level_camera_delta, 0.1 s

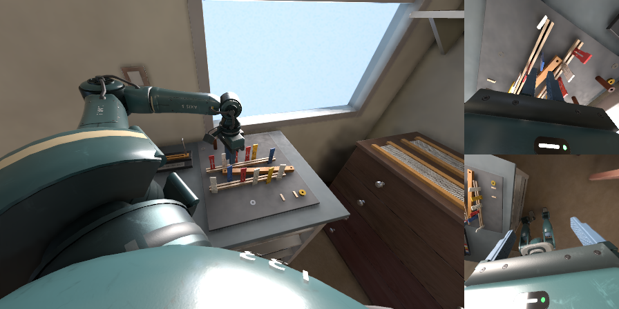R 363 75 56, 0 100 0, 68 0 -73, 110. L -7 401 421, 0 100 0, -48 0 88, 20. Base. Head 47 42. Camera 548, 0 67 74, 100 0 0

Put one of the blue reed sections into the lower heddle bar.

L499509499 B500500500
